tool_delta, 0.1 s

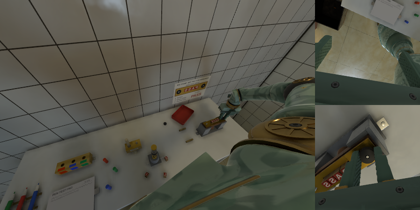R 465 595 463, -1 100 0, 100 1 -6, 22. L -550 39 -57, 0 100 0, 85 0 52, 110. Base. Head -31 45. Camera 1488, 0 71 70, 100 0 0

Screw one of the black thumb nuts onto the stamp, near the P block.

R500500499500501500511 L500500500 B500500500
